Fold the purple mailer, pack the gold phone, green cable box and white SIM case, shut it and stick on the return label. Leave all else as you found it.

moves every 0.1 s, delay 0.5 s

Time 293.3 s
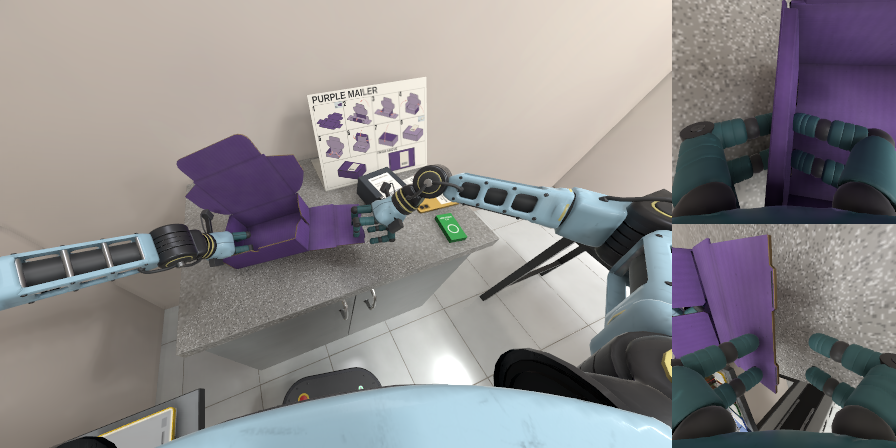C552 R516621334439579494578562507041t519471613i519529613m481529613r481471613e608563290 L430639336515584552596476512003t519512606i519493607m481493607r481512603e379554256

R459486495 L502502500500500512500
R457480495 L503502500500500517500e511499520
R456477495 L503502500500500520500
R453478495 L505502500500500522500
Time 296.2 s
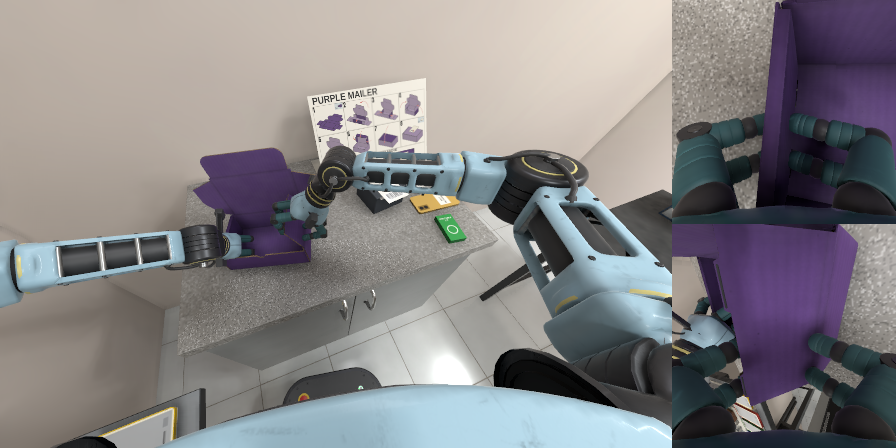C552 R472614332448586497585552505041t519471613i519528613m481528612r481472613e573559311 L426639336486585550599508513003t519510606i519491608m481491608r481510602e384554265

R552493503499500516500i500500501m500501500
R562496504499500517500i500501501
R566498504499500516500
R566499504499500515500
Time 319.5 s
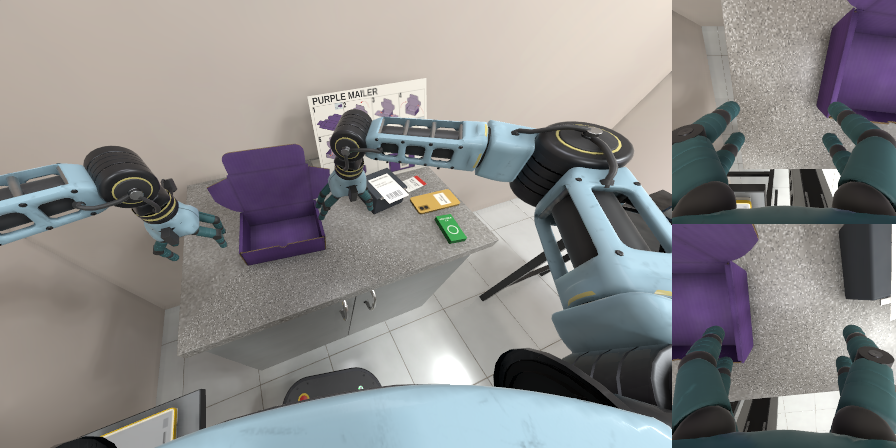C552 R505610349497599514597499524112t519433631i519566631m481566631r481434631e577549310 L421608319495599513594500533093t519555632i519445631m481445631r481555631e378540251

R527501500499514501500t500508502i500489503m500489503r500510503 L498489506501516494500t500488499m500513500
R548503501498525501500t500502500i500498500m500498500r500502500e532498488 L495480512501529489500t500489499i500512500m500512500r500488500
R567504501497535502500t500503499i500498499m500498499r500502499 L494471518502542485500t500489500i500511500m500511500r500489500
R579504501497542502500t500501498i500500498m500500498r500500498 L493466523504551482500t500487500i500512500m500512500r500488500
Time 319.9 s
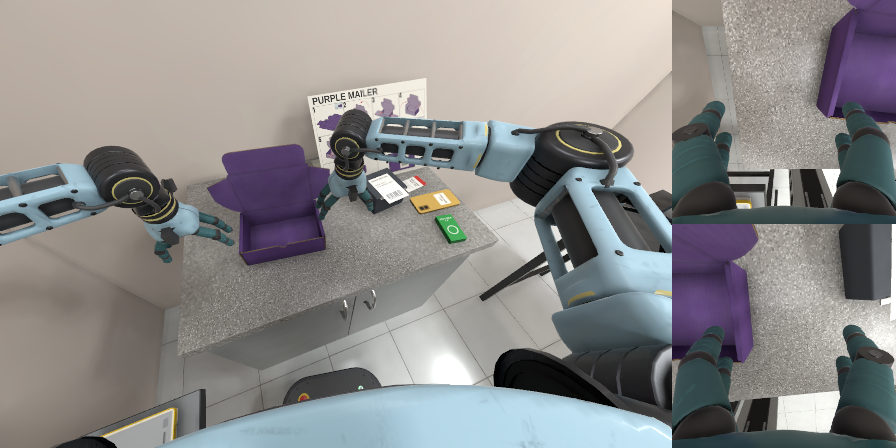C552 R505610349497599514597499524112t519433631i519566631m481566631r481434631e577549310 L421608319495599513594500533111t519566631i519434631m481434631r481566631e378540251

R585505501496545502500t500503499i500498499r500502499 L494465526507555482500t500487500i500512500m500512500r500488500
R587505502496547502500t500504499i500496499m500497499r500503499 L495467529509556484500t500488500i500511500m500511500r500489500e508499518
R588505502496548502500t500507502i500491502m500491502r500509502 L497471530512554486500t500488500i500512500m500512500r500489500e512497526
R588505501496548502500t500520501i500471501m500471501r500529501 L500475530515551489500t500488500i500512500m500512500r500488500
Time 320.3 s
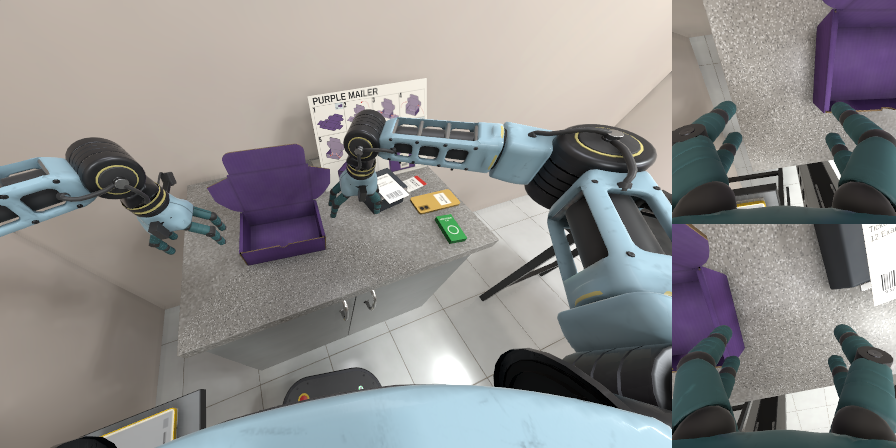C552 R515611350498599513600501507103t519440632i519559633m481559633r481441633e582549308 L421605321505599513599493514091t519553631i519446631m481446631r481554631e378540250

R588505501496548502500t500500501i500499500m500499500r500501500 L502478529517547492500t500495500i500511500m500511500r500489500
R588505501496548502500t500495499 L504481528518544494500t500496500i500505500m500505500r500495500
R588505501496548502500i500514498 L505483528519542495500t500499500i500501500m500501500
R585504501496545502500 L505486528520540495500t500493499i500508498m500508498r500492498
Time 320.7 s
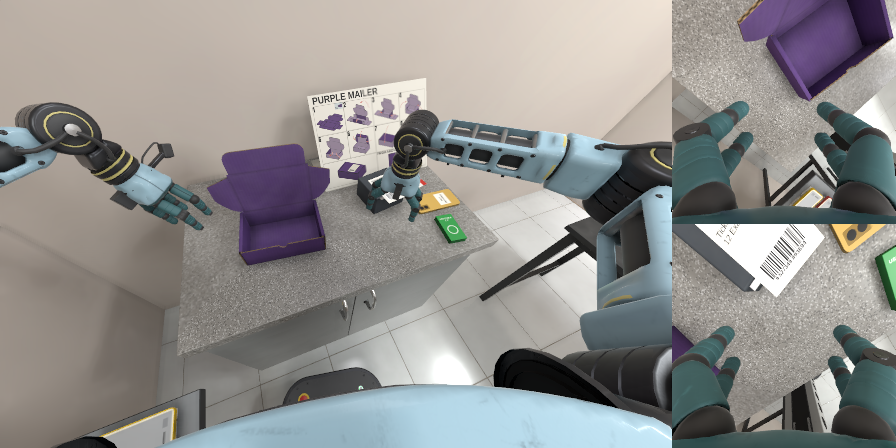C552 R541612350501600509591503459095t519445631i519556631m481556631r481444631e598549299 L419594330530595508587476456063t519538631i519459631m481459631r481541631e378541251

R577504501496541501500i500503499 L504487527519537495500t500499500i500502500m500502500r500498500
R560503500497532501500 L503489522516531496500t500495499i500509498m500509498r500491498
R537502499498520500500 L502493513511520498500t500502501i500499501m500499501r500501501
hold
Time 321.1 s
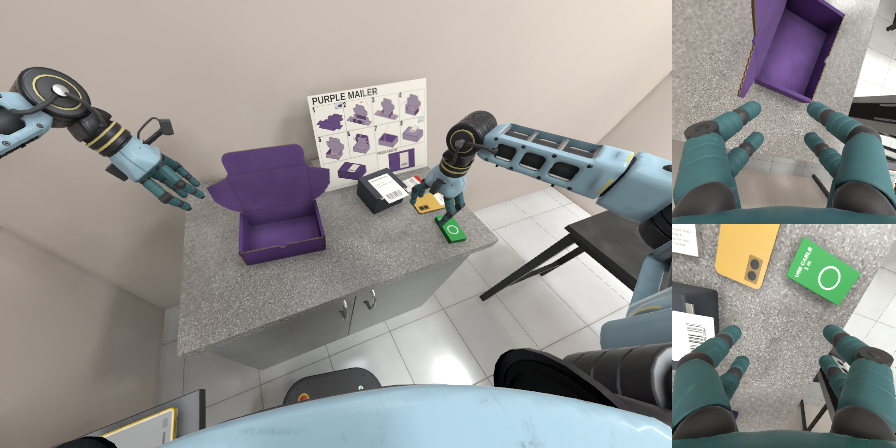C552 R568614351501600504558503419085t519448632i519549632m481550632r481450632e610551287 L419587339543590505550481416044t519530631i519470631m481470631r481531631e382540260

R506499499500504499500 Lm500496501
L499499499t500501500i500498500r500502500
hold
hold
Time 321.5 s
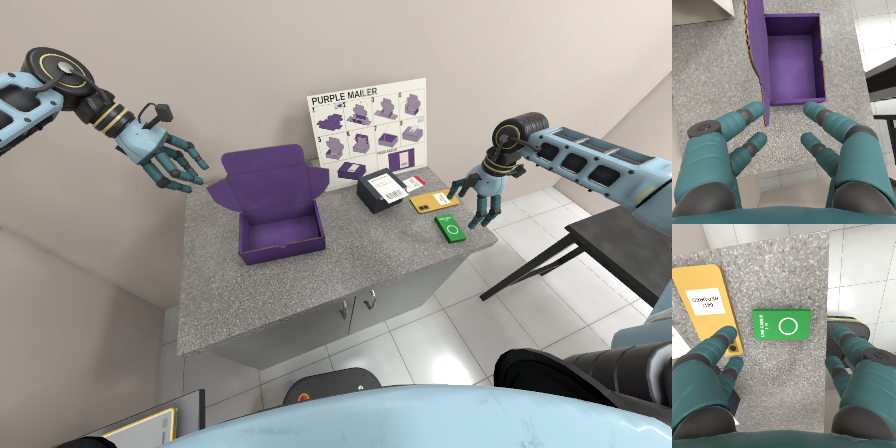C552 R591616351500600500519500402092t519446631i519554631m481554631r481446631e616552279 L421583348549587503513497401034t519526630i519475630m481475630r481525630e388542268

hold
hold
R499498499 L499500498
R498498499
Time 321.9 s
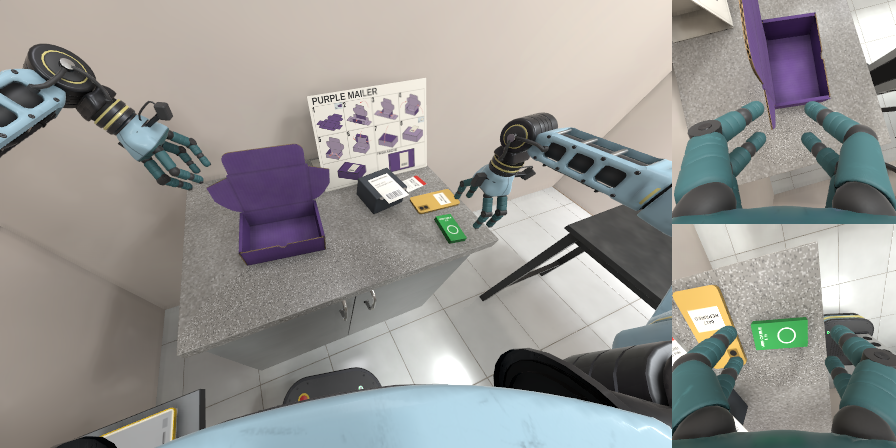C552 R594616352500600499513499401092t519446631i519554631m481554631r481446631e616552279 L421582349550587504507500400039t519528631i519473631m481472631r481527631e389542270

hold
hold
hold
B500499501
B505493510
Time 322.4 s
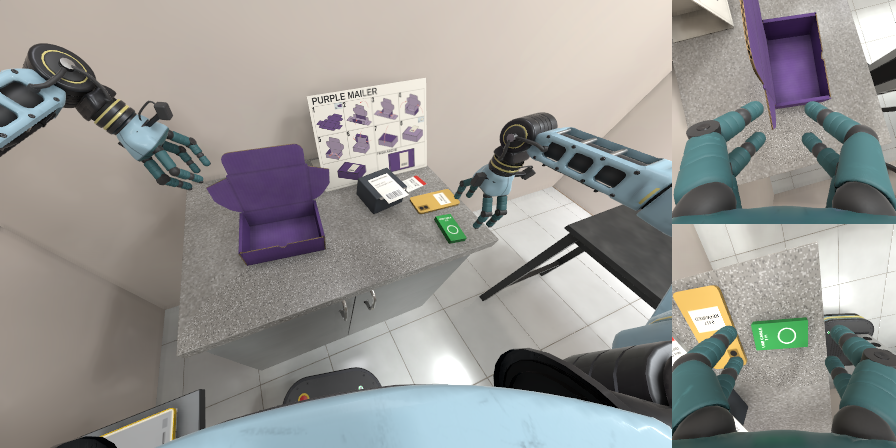C552 R594616352500600499513499401092t519446631i519554631m481554631r481446631e616552279 L421582349550587504508500400039t519528631i519472631m481472631r481528631e389542270

B515482526
B524471541
B529466548
B527468546
B519476534
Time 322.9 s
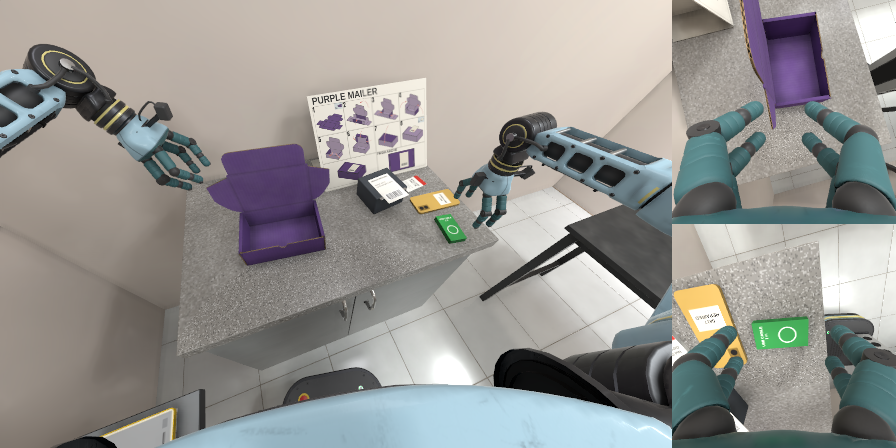C552 R594615352500600499513499401092t519446631i519554631m481554631r481446631e616552279 L421582349550587504508500400039t519528631i519472631m481472631r481528631e389542270

L496498494 B508489515
hold
hold
hold
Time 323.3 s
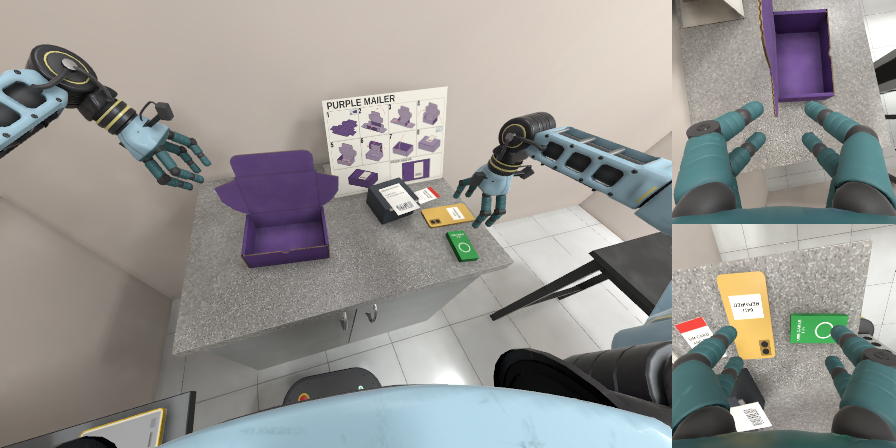C552 R594615352500600499513499401092t519446631i519554631m481554631r481446631e616552280 L421583350550587504508500400039t519528631i519472631m481472631r481528631e390542271

hold
hold
hold
hold
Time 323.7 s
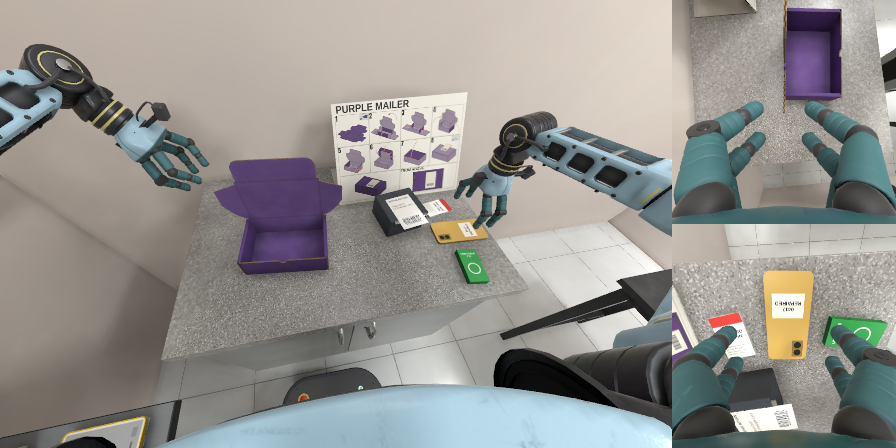C553 R593616350500600499513499401092t519446631i519554631m481554631r481446631e615552276 L420582348549587504508500400039t519528631i519472631m481472631r481528631e387542267

hold
hold
hold
hold
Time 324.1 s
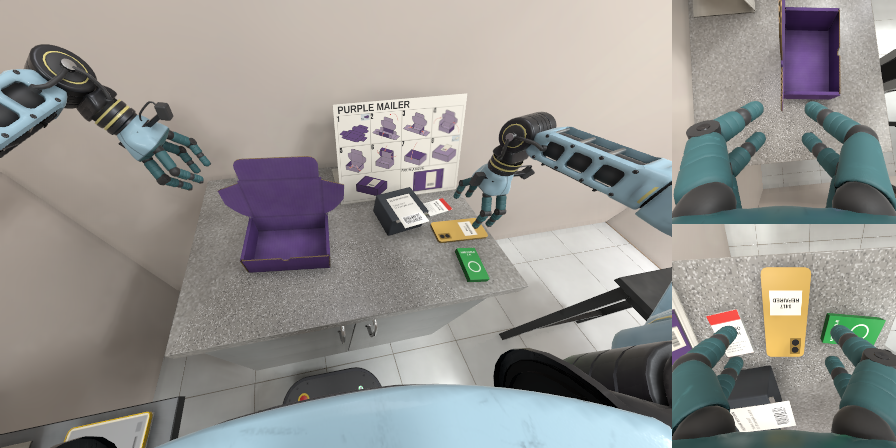C552 R594616352500600499513499401092t519446631i519554631m481554631r481446631e616552279 L421583349550587504507500400039t519528631i519472631m481472631r481528631e389542270

hold
R500499498
R500508498
R500525497501501500500
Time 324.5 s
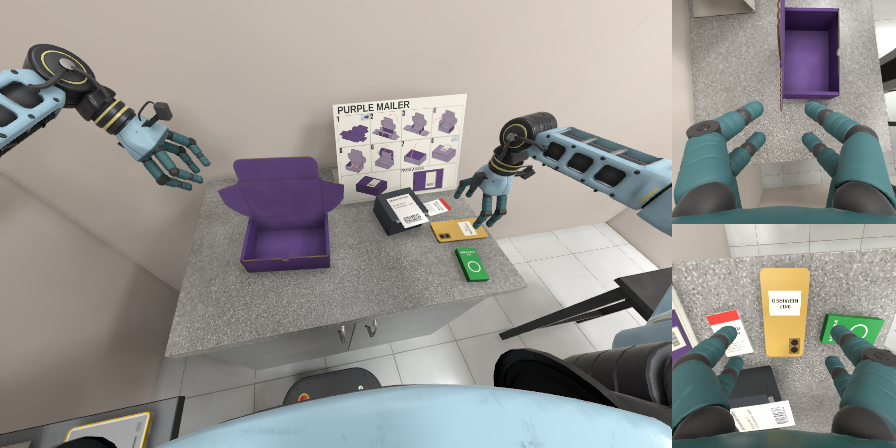C552 R594615352500600499513499401092t519446631i519554631m481554631r481446631e616552279 L421582349550587504508500400039t519528631i519472631m481472631r481528631e390542270

R500542497
R500552496
R500551497
R499543497
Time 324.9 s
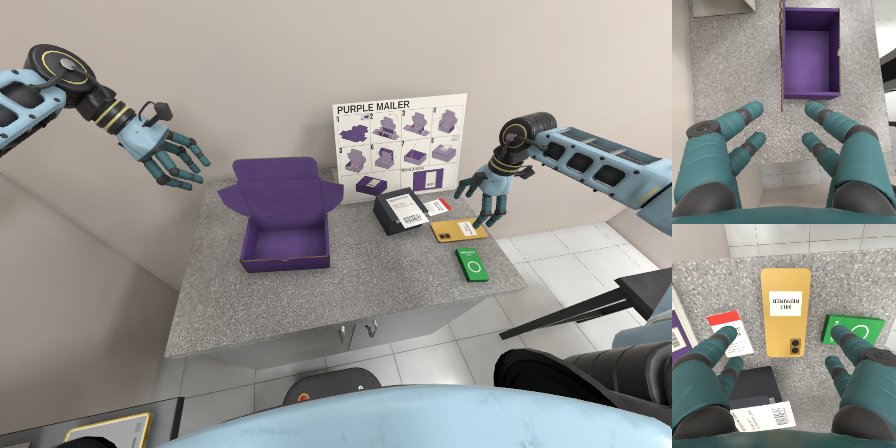C552 R594615352500600499513499401092t519446631i519554631m481554631r481446631e616552279 L421582349550587504508500400039t519528631i519472631m481472631r481528631e389542270

R499530498
hold
hold
R500502499
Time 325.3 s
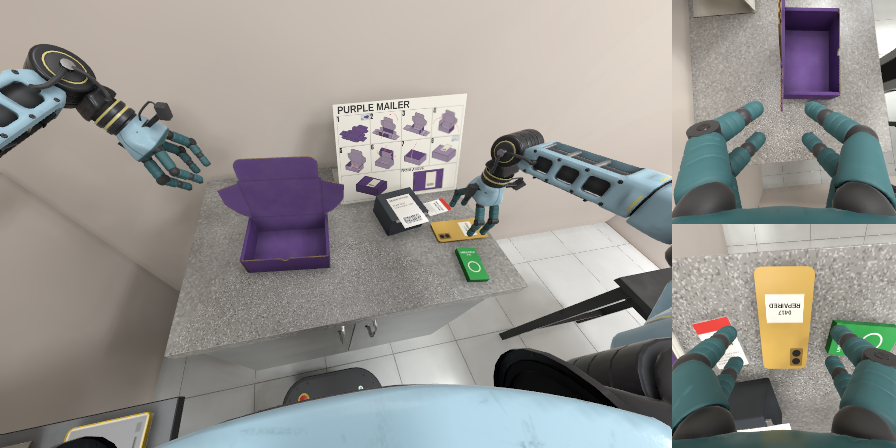C552 R594626351500600499512499401092t519446631i519554631m481554631r481446631e616554280 L421582349550587504508500400039t519528631i519472631m481472631r481528631e389542270

R500500499
hold
hold
Rt500511500i500487500m500489500r500511500
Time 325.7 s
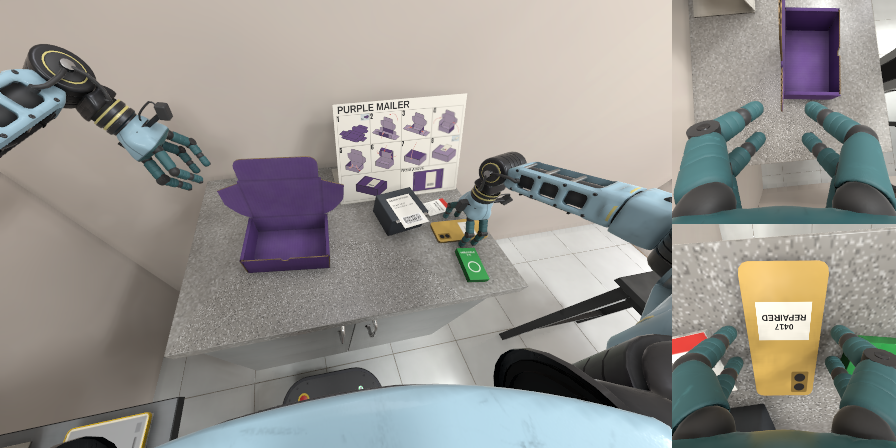C552 R594638351500600500512499401092t519446631i519554631m481554631r481446631e614557281 L421582349550587504508500400039t519528631i519472631m481472631r481528631e389542270

hold
Rt500511500i500488500m500489500r500511500
Rt500504500i500495500m500490500r500510500
Rt500499500i500501500m500496500r500504500
Rt500502500i500496500m500498500r500502500
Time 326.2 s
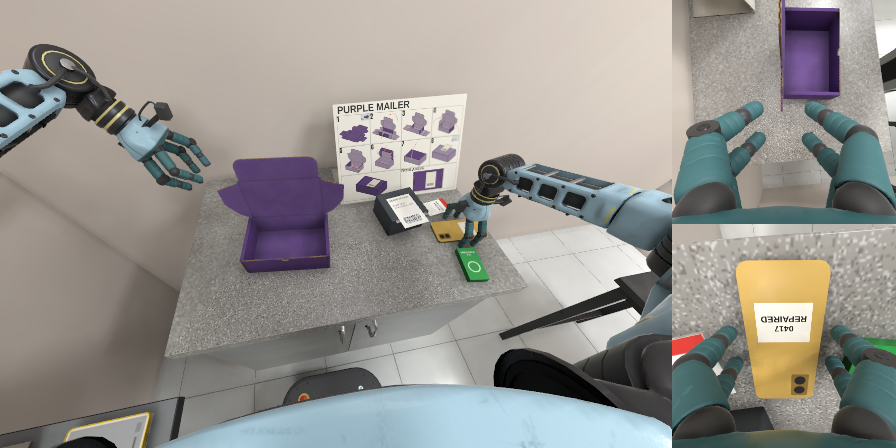C552 R594638351500600500512500401091t519446631i519554631m481554631r481446631e614557281 L421582349550587504508500400039t519528631i519472631m481472631r481528631e389542270

Rt500506500i500490500m500492500r500508500
Rt500511499i500483499m500486499r500514499
R500490499t500511499i500482499m500484499r500516499
R500472499
R500452499
R499437498
R494431497500501500500
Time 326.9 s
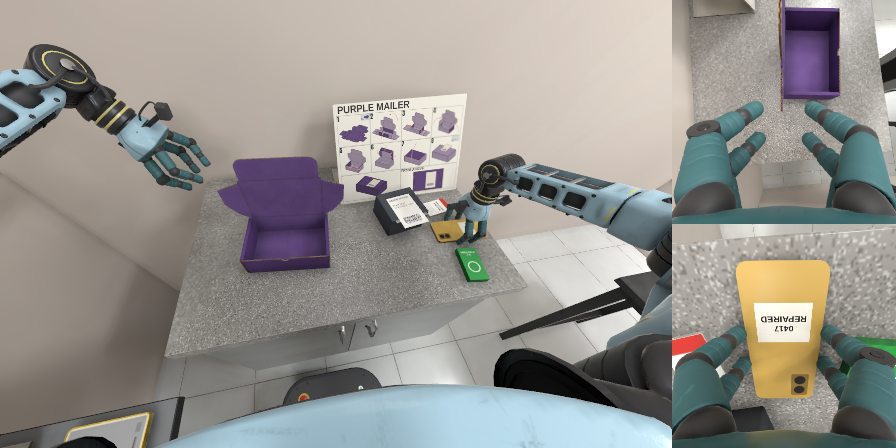C552 R594638351500600500512500401070t519457631i519543631m481543631r481456631e614557281 L421582349550587504508500400039t519528631i519472631m481472631r481528631e389542270

R485431494
R467444491
R445464486499501500500e494490510 Le502500503
R427482482499501500500e489493518
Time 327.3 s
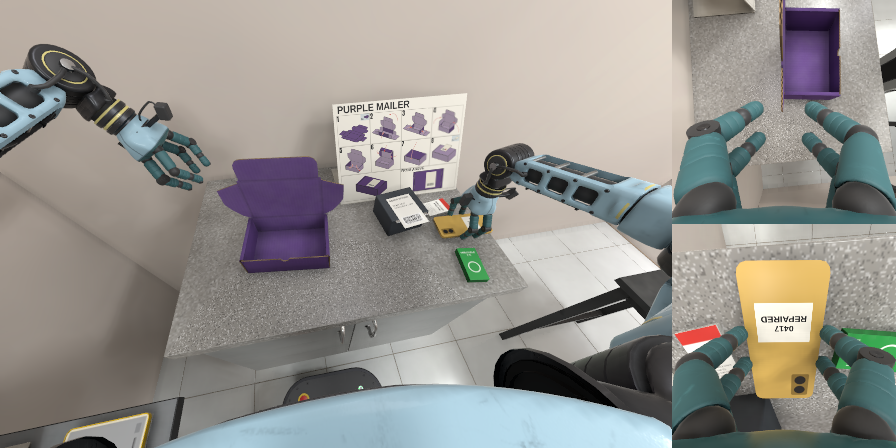C552 R594629351500600500512500401069t519457631i519542631m481543631r481457631e615556279 L421582349550587504507500400039t519528631i519472631m481472631r481528631e389542270

R417494479499502500500e484494524
R413499478
R412502478500502501500
R412502478500502501500
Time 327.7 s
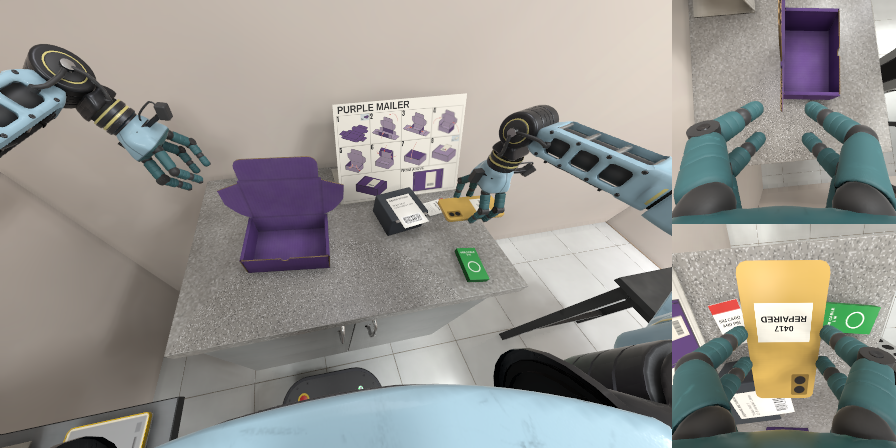C552 R588610350500600501511501401069t519457631i519542631m481543631r481457631e617552278 L421582349550587504508500400039t519528631i519472631m481472631r481528631e389542270

R412503478
R411503480
R411504483500501501500
R410504488e436498541
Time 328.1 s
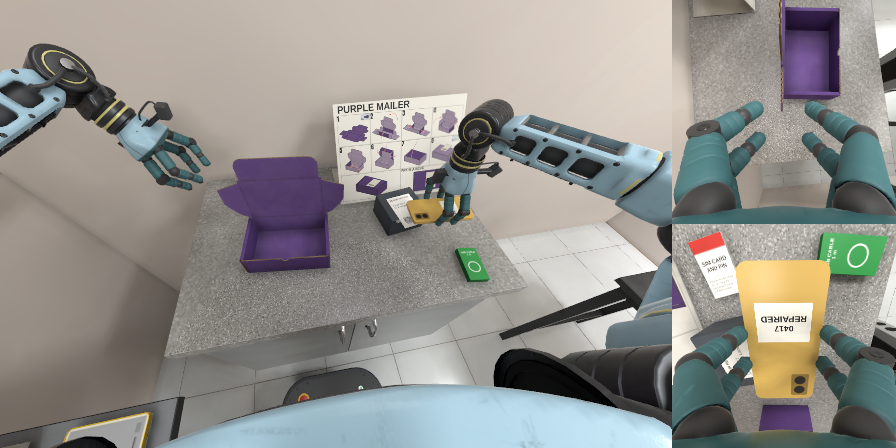C552 R566607345501600500510500400069t519457631i519542631m481543631r481457631e613550284 L421582349550587504508500400039t519528631i519472631m481472631r481528631e390542270

R410505491
R409505494
R409505495
R409505496
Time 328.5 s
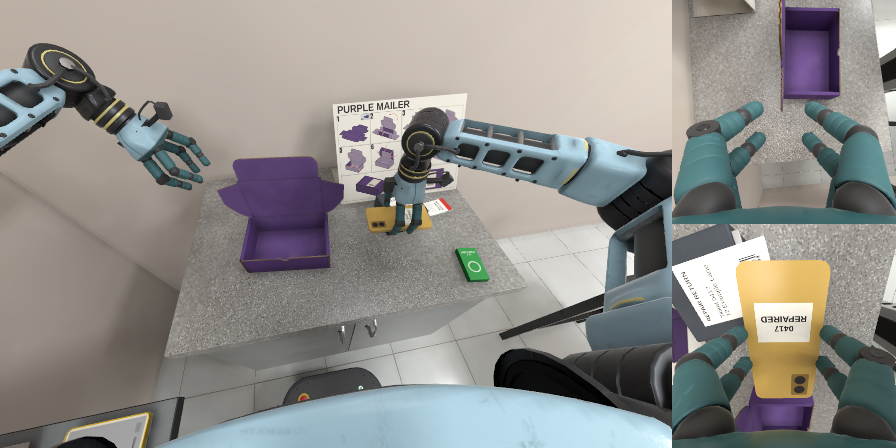C552 R535608338501600500508500400069t519457631i519542631m481543631r481457631e602550296 L421582349550587504508500400039t519528631i519472631m481472631r481528631e390542270

R410506496
R414505496
R423504496
R441503496501500501500
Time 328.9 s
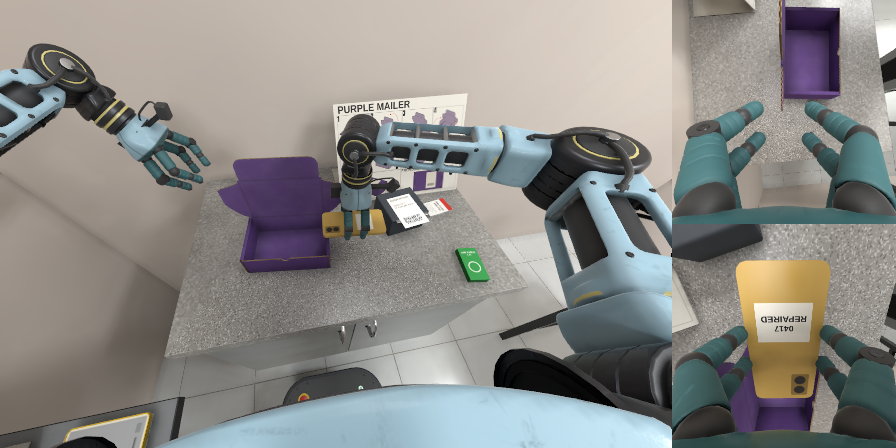C552 R507610336501600500507500400069t519457631i519542631m481543631r481457631e581549308 L421582349550587504508500400039t519528631i519472631m481472631r481528631e390542270

R464502496
hold
hold
hold
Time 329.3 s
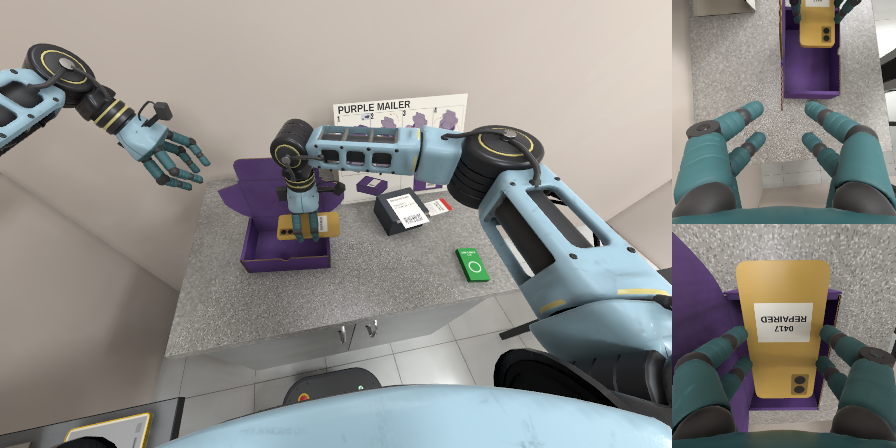C552 R479612336501600499507499400069t519457631i519542631m481543631r481457631e555551312 L421582349550587504508500400039t519528631i519472631m481472631r481528631e390542270

hold
hold
R501513499
R501528499
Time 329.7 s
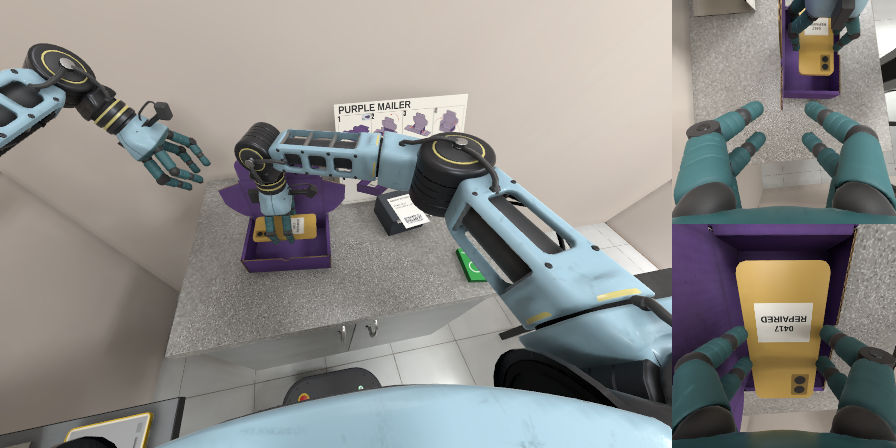C552 R467613335501600500507500400069t519457631i519542631m481543631r481457631e540552310 L421582349550587504508500400039t519528631i519472631m481472631r481528631e390542270

R502542499
R502548498
R502545499
R502537498
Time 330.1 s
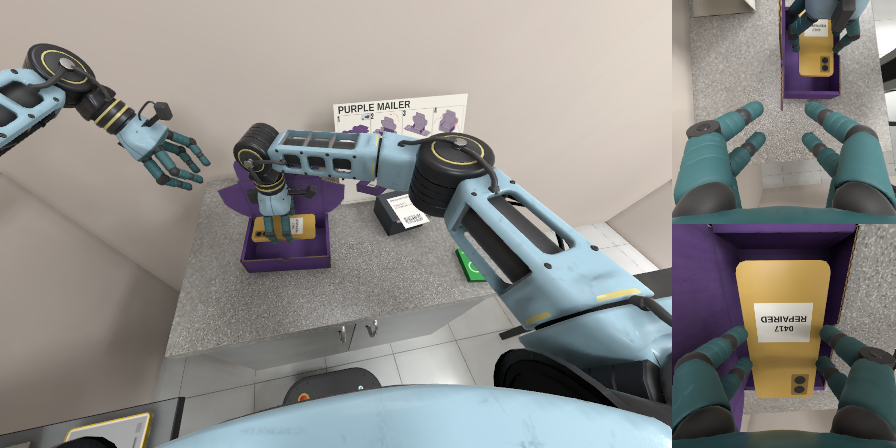C552 R467613335500600500507500400069t519457631i519542631m481543631r481457631e539552310 L421582349550587504508500400039t519528631i519472631m481472631r481528631e390542270

R501529498
R501521498
R501513499
hold
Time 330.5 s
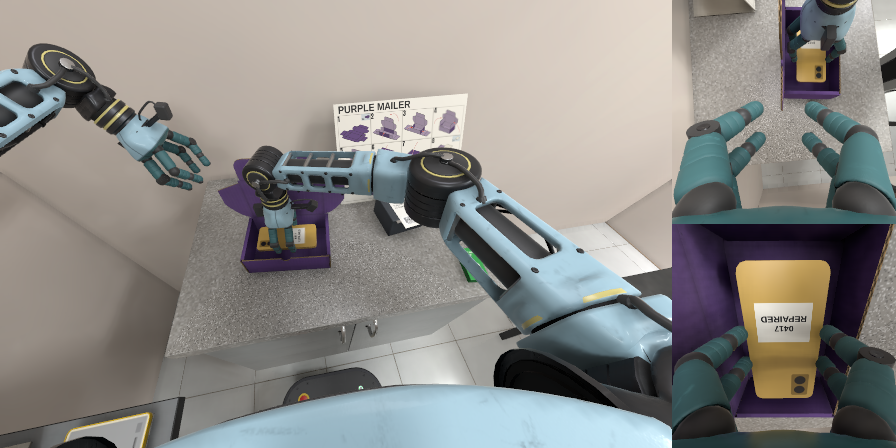C552 R467626335501600500507500400069t519457631i519542631m481543631r481457631e538558309 L421582349550587504508500400039t519528631i519472631m481472631r481528631e390542270

hold
hold
hold
hold
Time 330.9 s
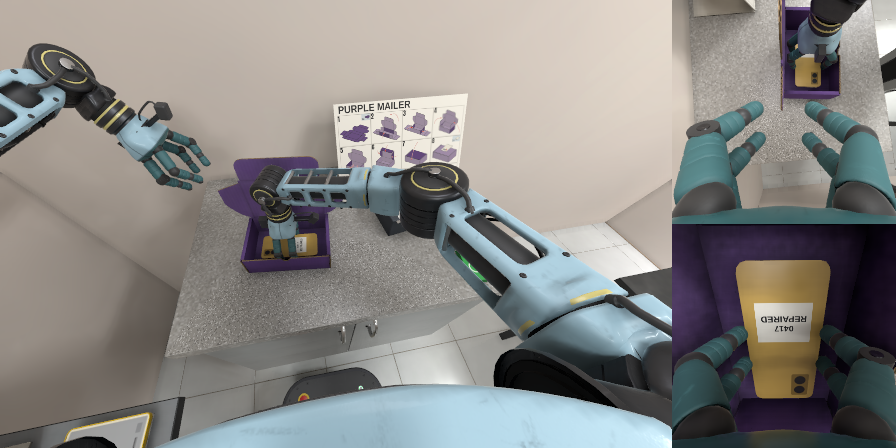C552 R467636335500600500507500400069t519457631i519542631m481543631r481457631e537563308 L421582349550587504508500400039t519528631i519472631m481472631r481528631e390542270

hold
R502498499
R503498499
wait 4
Rt500505500i500492500m500492500r500508500
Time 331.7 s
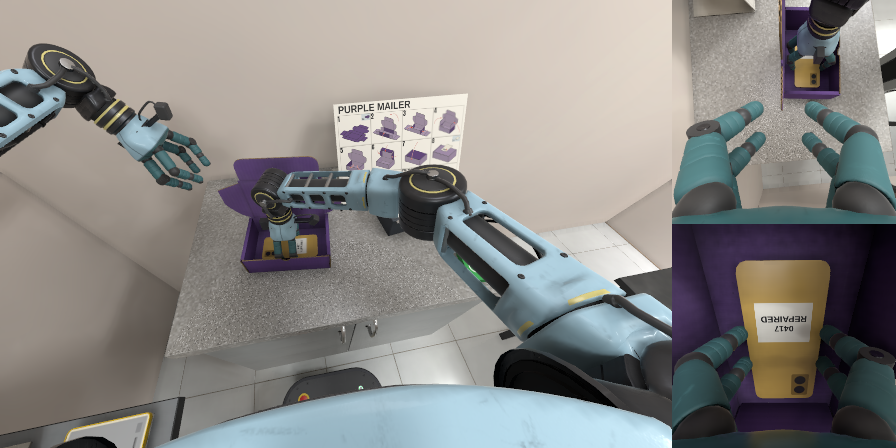C552 R467637335500600500507500400069t519457631i519542631m481543631r481457631e537564308 L421582349550587504508500400039t519528631i519472631m481472631r481528631e390542270

Rt501500500i500501500m500499500r500499500
Rt500498500i500502500m500502500r500498500
Rt500496500i500504500m500504500r500496500
Rt500496500i500504500m500504500r500496500
Rt500497500i500503500
R502500499
hold
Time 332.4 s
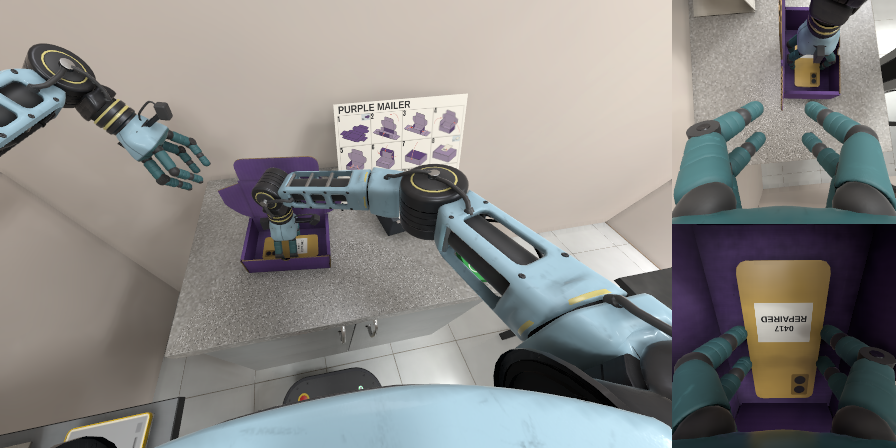C552 R467637335500600500507500400071t519456631i519544631m481543631r481456631e537564308 L421582349550587504508500400039t519528631i519472631m481472631r481528631e390542270

R502491498
R501473497
R501454497
R502441496
R513440496
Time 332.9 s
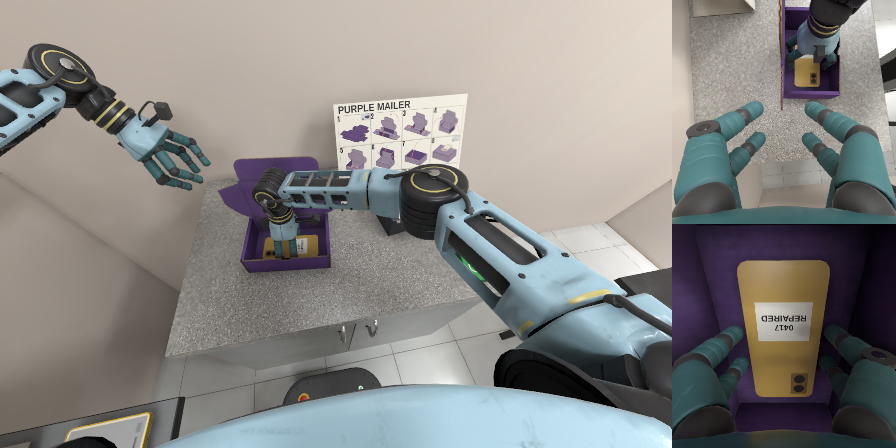C552 R467637335500600500507500400079t519452631i519547631m481547631r481452631e537564308 L421582349550587504508500400039t519528631i519472631m481472631r481528631e390542270

R533448496
R554462496
R572477496
R582487495
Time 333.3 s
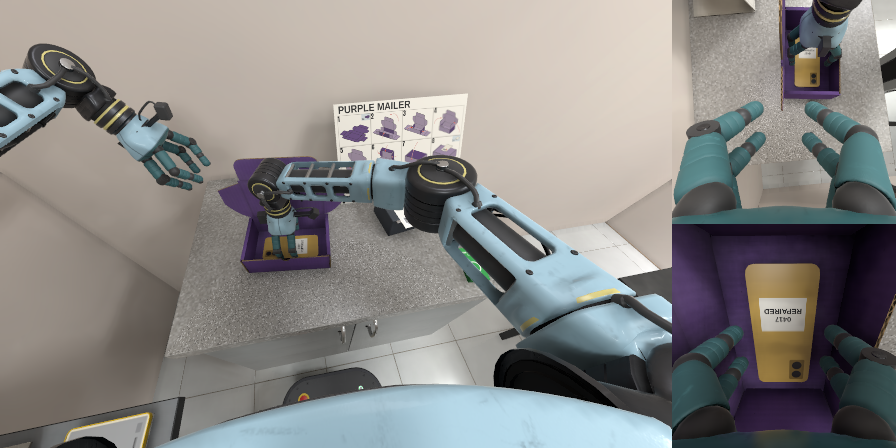C552 R467628335500600501507501400079t519452631i519548631m481547631r481452631e539561309 L421582349550587504508500400039t519528631i519472631m481472631r481528631e390542270

R586494495
R587496494
R588497494498499499500
R588499494499494499500
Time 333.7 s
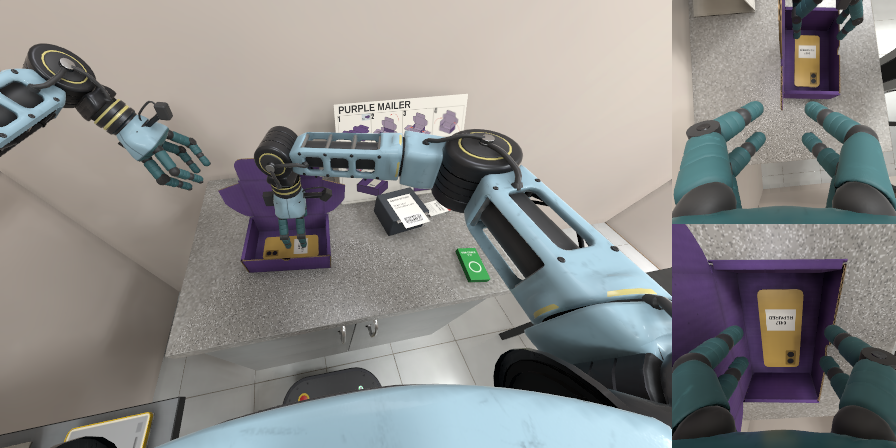C552 R478613334500600501507501400079t519452631i519548631m481548631r481452631e549552312 L421582349550587504507500400039t519528631i519472631m481472631r481528631e390542270

R588500493499487499500e571499462
R588502491499476499500e566499456
R587503488499465499500e562500449
R585505487499457499500e555502446
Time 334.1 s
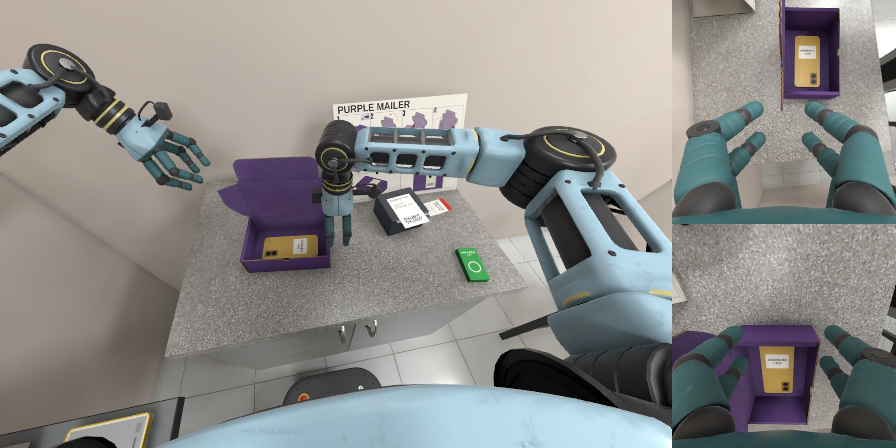C552 R503610333499600501507501400079t519452631i519548631m481548631r481452631e574550310 L421582349550587504508500400039t519528631i519472631m481472631r481528631e390542270

R582506486499451499500
R581507486499449498500
R580507486500447498500
R580507486500447499500
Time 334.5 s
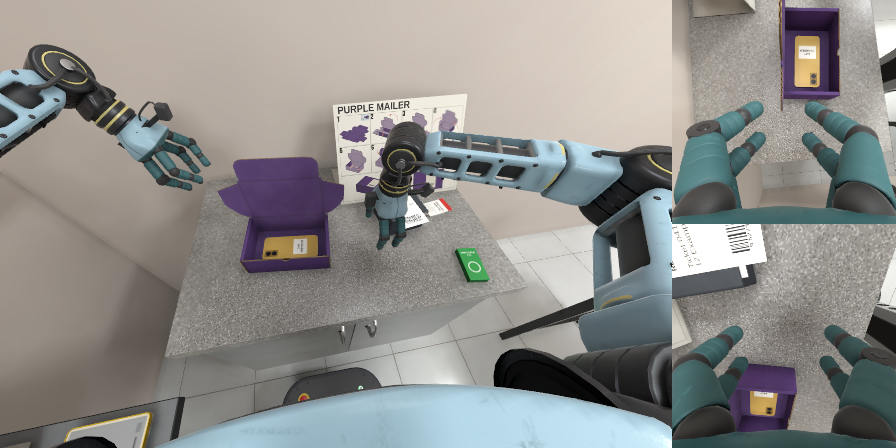C552 R531611331499600501523501403079t519452631i519548631m481548631r481452631e598550299 L421583349550587504507500400039t519528631i519472631m481472631r481528631e390542270

R580506486500446499500
R576506486500449499500
R570506487500453499500
R555504489500464499500
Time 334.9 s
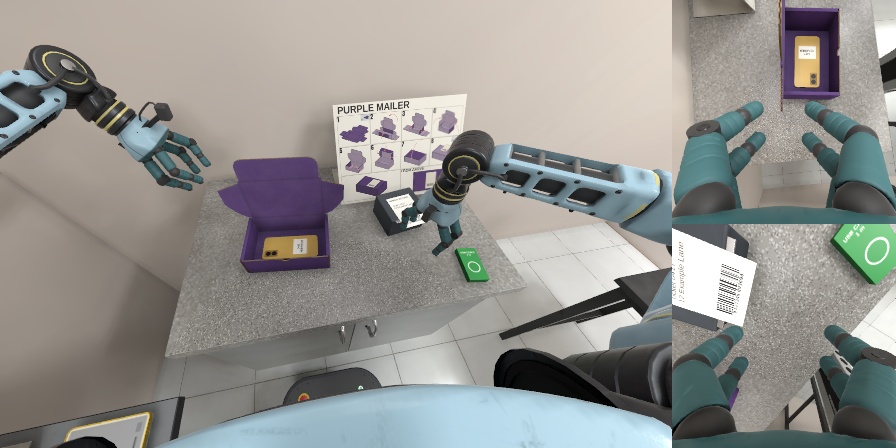C552 R557612327499600501569501427079t519452631i519548631m481548631r481452631e615551281 L421583349550587504508500400039t519528631i519472631m481472631r481528631e389542270

R534502493500478499500
R516501496500489499500
R505500498
hold
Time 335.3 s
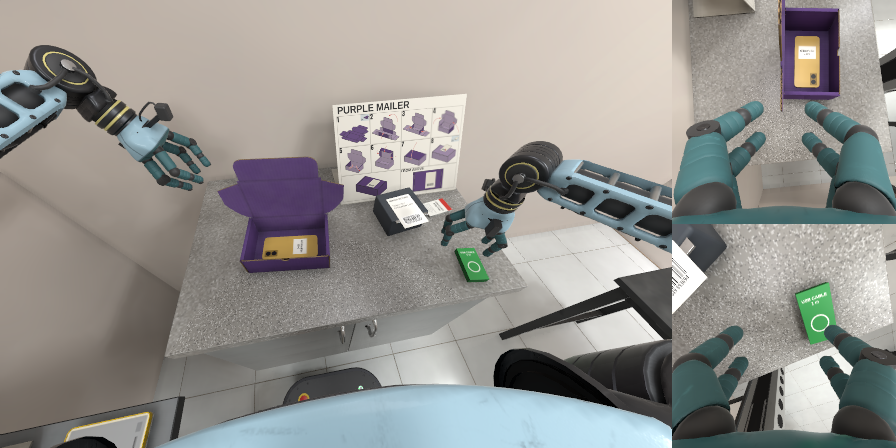C552 R581614324499600501597501477079t519452631i519548631m481548631r481452631e623552261 L421583349550587504508500400039t519528631i519472631m481472631r481528631e389542270

hold
hold
R500517498t500505500i500495500m500496500r500505500
R500535497
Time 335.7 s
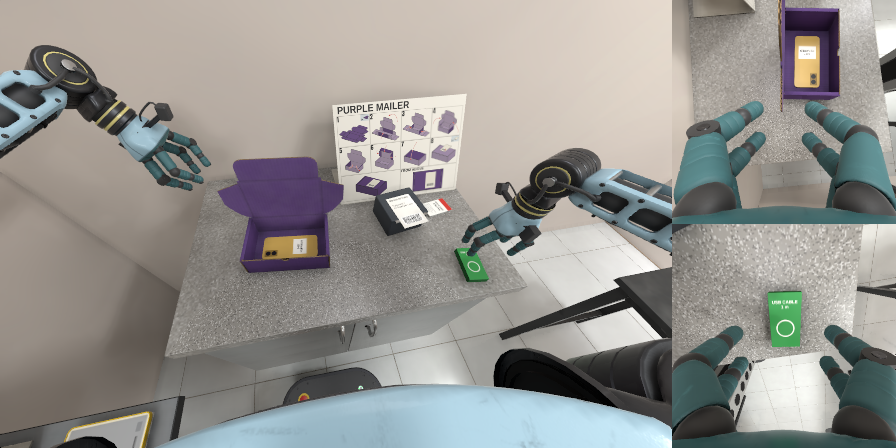C552 R592615322499600500600501502079t519452631i519548631m481548631r481452631e625552252 L421583349550587504508500400039t519528631i519472631m481472631r481528631e389542271

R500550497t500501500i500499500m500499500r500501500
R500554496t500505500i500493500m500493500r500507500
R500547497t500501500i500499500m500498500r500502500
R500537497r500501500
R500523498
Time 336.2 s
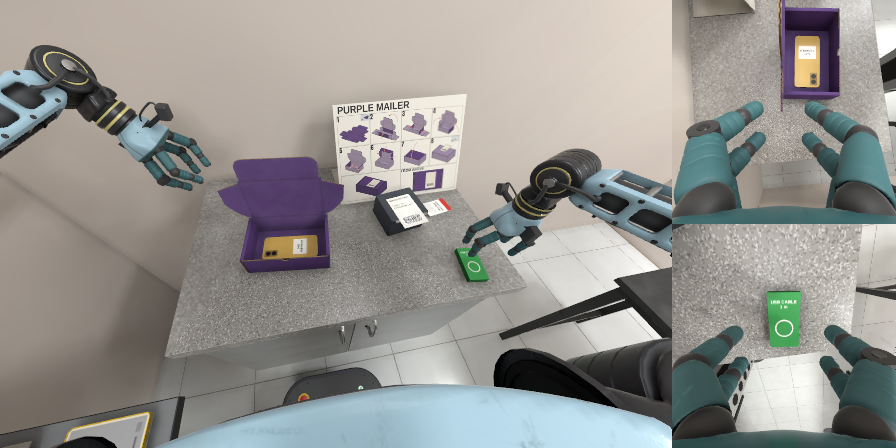C552 R593616322500600500600500503078t519453631i519547631m481547631r481452631e625552252 L421583349550587504508500400039t519528631i519472631m481472631r481528631e390542271

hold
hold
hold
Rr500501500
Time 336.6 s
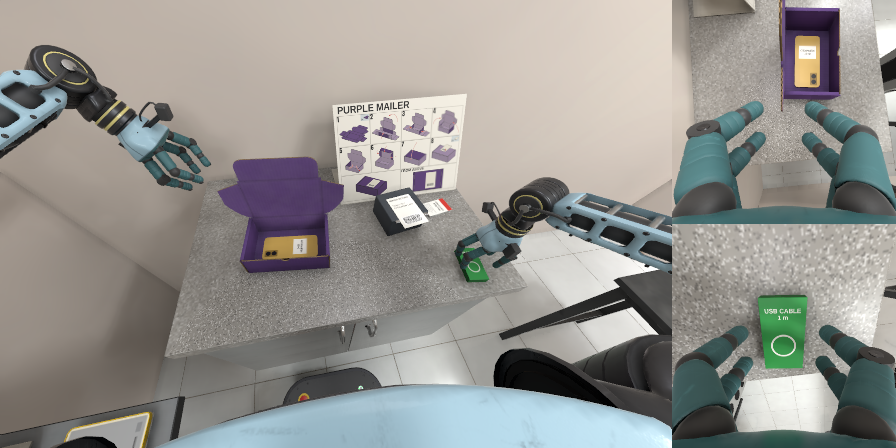C552 R593632321500600500600500503067t519458631i519542631m481542631r481458631e625553255 L421583349550587504508500400039t519528631i519472631m481472631r481528631e389542270

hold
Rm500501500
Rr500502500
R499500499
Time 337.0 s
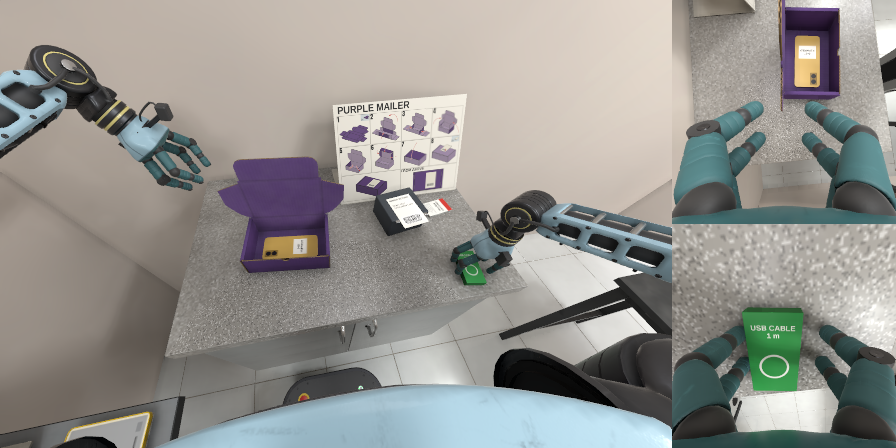C552 R593638321499600500600501503070t519457631i519543631m481542631r481456631e624553257 L421583349550587504508500400039t519528631i519472631m481472631r481528631e390542271

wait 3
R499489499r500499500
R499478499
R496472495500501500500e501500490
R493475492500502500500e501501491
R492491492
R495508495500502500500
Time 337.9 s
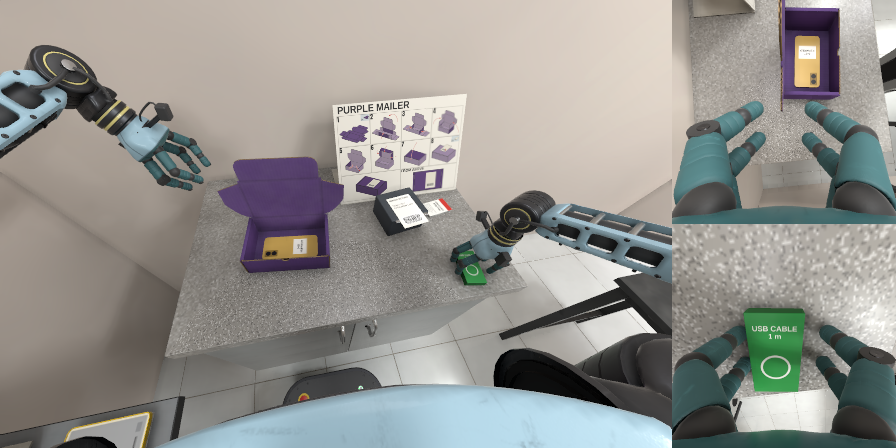C552 R593638321500600500600500503069t519457631i519543631m481543631r481457631e624553257 L421583349550587504508500400039t519528631i519472631m481472631r481528631e390542270

R498521497
R499525499
R500519499
hold
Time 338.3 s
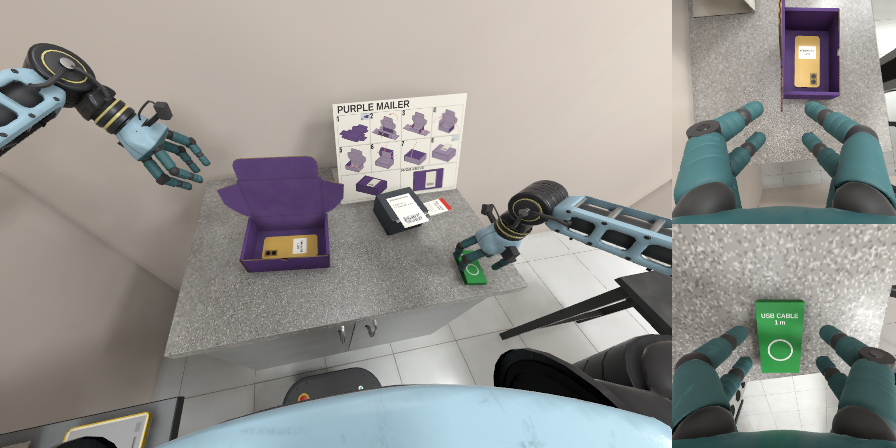C552 R591630320500600501600500502069t519457631i519543631m481543631r481457631e625552254 L421582349550587504508500400039t519528631i519472631m481472631r481528631e390542271

hold
hold
hold
R500500499
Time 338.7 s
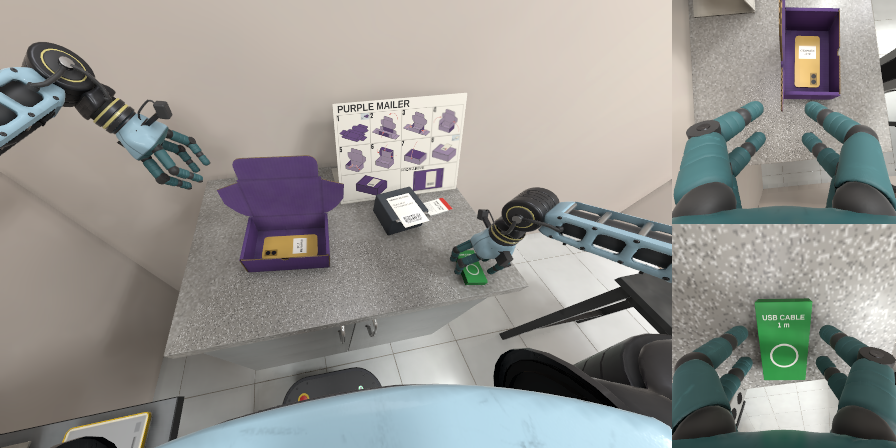C552 R590636319500600500600500500069t519457631i519543631m481543631r481457631e625553255 L421582349550587504508500400039t519528631i519472631m481472631r481528631e390542270

Rt500507500i500494500m500494500r500506500
Rt500513500i500488500m500488500r500512500
Rt500512500i500488500r500512500
Rt500510500i500488500m500488500r500512500
Rt500505500i500499500m500494500r500505500
Rt500499500i500501500m500499500r500501500
